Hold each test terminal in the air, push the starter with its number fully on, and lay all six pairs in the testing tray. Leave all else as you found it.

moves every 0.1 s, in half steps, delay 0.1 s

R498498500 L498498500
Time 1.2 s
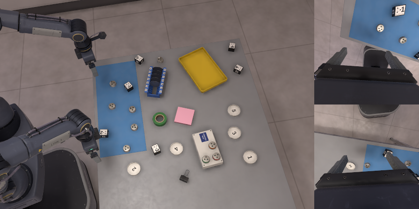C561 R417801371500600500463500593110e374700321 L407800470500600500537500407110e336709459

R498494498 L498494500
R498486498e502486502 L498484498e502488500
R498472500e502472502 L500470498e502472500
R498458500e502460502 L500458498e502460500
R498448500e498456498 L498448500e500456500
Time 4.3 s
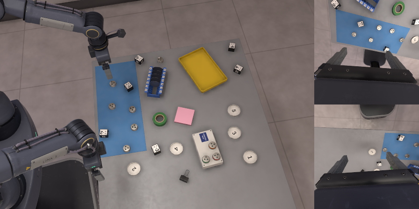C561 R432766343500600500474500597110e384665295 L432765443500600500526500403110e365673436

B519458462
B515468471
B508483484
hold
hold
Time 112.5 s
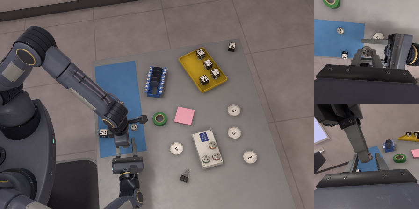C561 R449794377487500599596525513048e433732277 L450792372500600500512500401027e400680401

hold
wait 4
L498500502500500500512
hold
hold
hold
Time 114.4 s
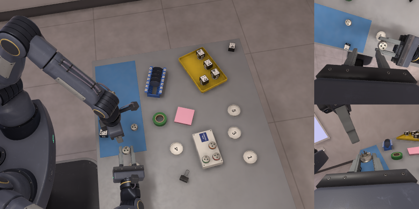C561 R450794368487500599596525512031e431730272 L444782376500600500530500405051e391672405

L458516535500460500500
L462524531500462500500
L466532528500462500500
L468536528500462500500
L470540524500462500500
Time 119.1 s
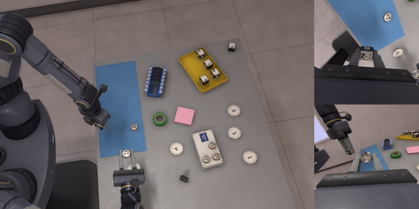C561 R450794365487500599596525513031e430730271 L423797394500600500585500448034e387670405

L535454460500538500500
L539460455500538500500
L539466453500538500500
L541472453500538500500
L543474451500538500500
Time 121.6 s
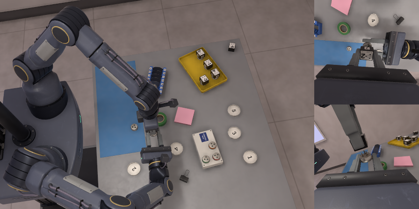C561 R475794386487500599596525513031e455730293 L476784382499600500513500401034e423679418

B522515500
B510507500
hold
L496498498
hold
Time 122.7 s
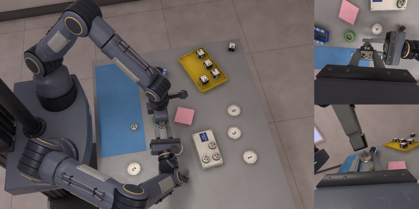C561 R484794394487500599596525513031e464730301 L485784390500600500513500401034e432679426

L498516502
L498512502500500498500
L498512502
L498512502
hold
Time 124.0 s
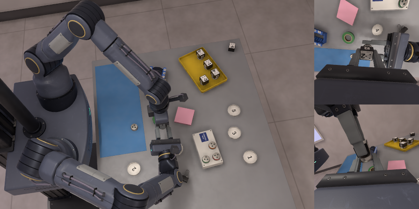C561 R484795394487501599596525512031e464730301 L485789390500600500512500401034e434681425

L496528504
hold
L496508504
L496496504
L496488502
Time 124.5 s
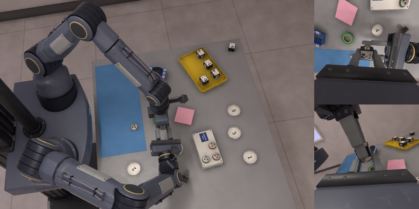C561 R484796394487501599596525512031e464730301 L485791390500600499512499401034e435682424

L496484502
L498488500
L498492500
hold
L498494500
R498498502500500500500
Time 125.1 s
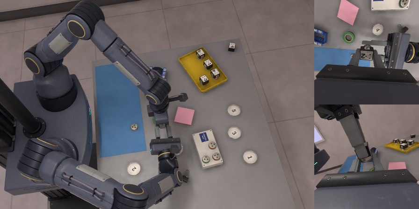C561 R484793394487499599596524513031e464729300 L485788390500600500513500401034e434681425

hold
hold
hold
R498498502
hold
hold
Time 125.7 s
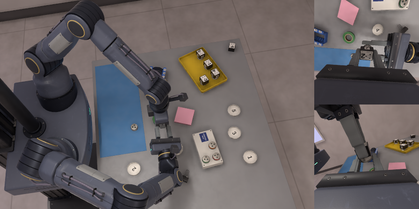C561 R484793394487499599596524513031e464729300 L485788390500600500513500401034e434680425

hold
R498500502500500500517
hold
hold
hold
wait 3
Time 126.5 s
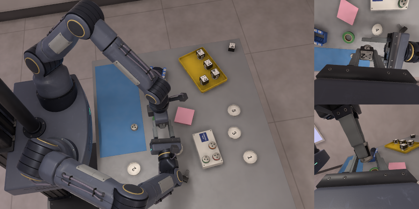C561 R484793394487499599596524513048e464729300 L485788390500600500512500401034e433680425

L495496518
L491494543502500500500
L495492571502496500500
L502490590500494500500
L519498597500492500500
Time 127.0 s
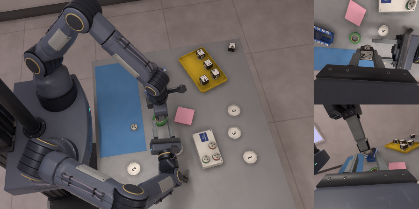C561 R484793394487499599596525513048e464729300 L484787400500600500514500401034e432678429

L535510600500490500500
L547518597500490500500
L551520599500488500500
L551518597500488500500
L551518597502488500500
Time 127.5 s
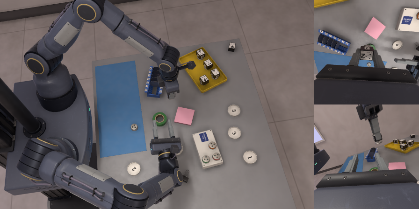C561 R484793394487499599596525513048e464729300 L496790426500600500523500403034e436681442

L550520593502490500500
L551520595500488498500
L548520593500488498500
L549518597500488498500
L551520595500490500500
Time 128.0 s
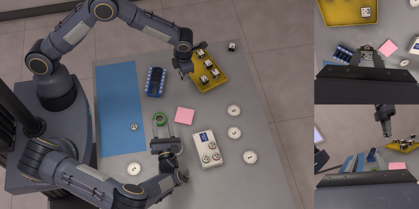C561 R484793394487499599596525513048e464729300 L508795448500600500532501405034e444691452

L550522593500490500500
L546536585502488498500
L541554577502488498500
L528572554500490498500
R498498500 L514586531500492498500
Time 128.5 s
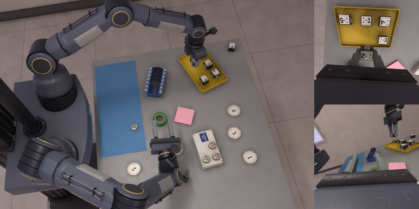C561 R484793394487499599596525513048e464729300 L522804471500600501542501409034e452710461

L505580512502494498500
L500568502
L498548498
L498532498
L498514500
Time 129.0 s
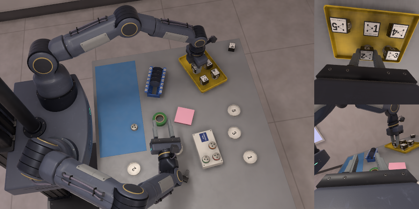C561 R484793394487499599596525513048e464729300 L524823475500600501546501411034e457725463

hold
hold
L498500500498500500510
hold
L498500500500500500500
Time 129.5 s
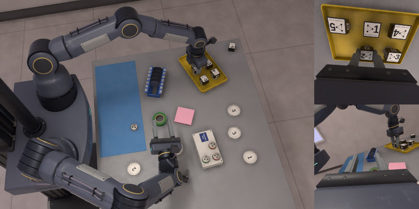C561 R484793394487499599596525513048e464729300 L524825475500600500546500411034e457727463

L498498500
hold
hold
hold
R502504474498500500500 L498466500
R506508445 L496432500500498500500
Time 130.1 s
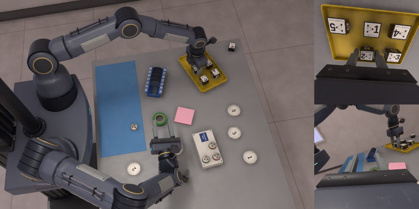C561 R484793394487499599596525513048e464729300 L524826475500600501546500411044e457727463

R509508421 L492402495500494500500
R508504415498500500500 L481402481500492500500
R509502425 L457424459500490500500
R504500446 L434460436500488500500
R502500470 L418484421500488500500
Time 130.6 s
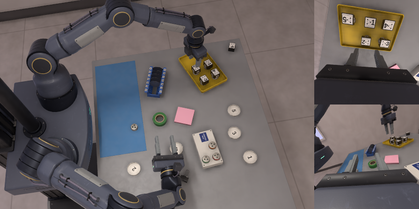C561 R487794376487501599596525512048e460727294 L520805471500600501551500414044e451708461

L416498419500490502500
L416502419498490502500
L418502419498490500500
L416500419500488500500
L416502419500488502500
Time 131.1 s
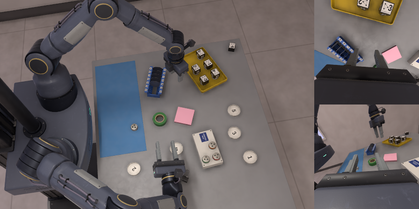C561 R487795372487501599596525513048e459728293 L499804450500600500559500419044e442690451

L418502419500490502500
L418502421500490500500
L416502417498490500500
L418502421498488500500
L416504419500488500500
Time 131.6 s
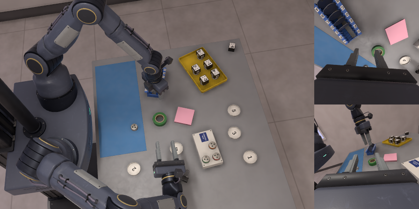C561 R487795372487501599596525513048e459728293 L479805431500600501566500425044e435680438

L416508419500490500500
L421524423500490502500
L429540433498490502500
L449550451498490500500
L466550470
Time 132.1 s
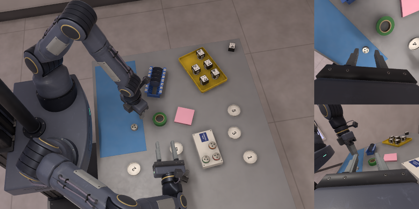C561 R487795372487501599596525513048e459728293 L456810409500600501574501433044e430678420

L483532487500496500500
L494510496
hold
hold
L498520500
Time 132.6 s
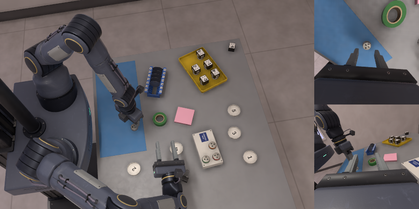C561 R487795372487501599596525513048e459728293 L452817405500600501577500436044e432683413

L498542500
L498550502498502500500
L498546502
L498532502
L498518500
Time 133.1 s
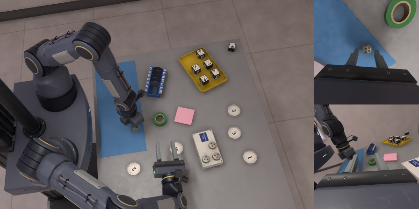C561 R487795372487501599596525513048e459728293 L452826405500600500576500435044e439691411

L498508500
hold
hold
L498498502500500500474
hold
hold
